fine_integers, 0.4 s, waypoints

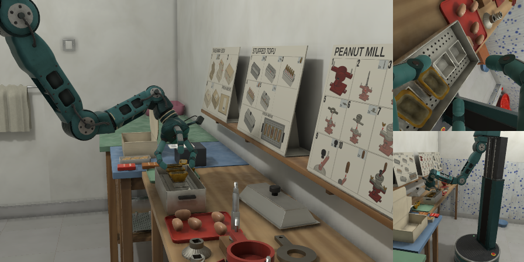R 445 -241 928, -48 -60 -63, -87 28 40, 81, tips 0 -49 152, 42 24 152, -42 24 152. Base. Camera -483 -1101 1259, 75 64 -19, 65 -76 0
44486,-24099,92785,14947,-16993,1874,8089,0,-4915,15218,4209,2430,15195,-4199,2424,15223,0,0,0

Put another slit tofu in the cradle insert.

45021,-23622,93341,15227,-17023,1912,7921,0,-4636,15219,3989,2308,15195,-3993,2269,15223,2,0,1
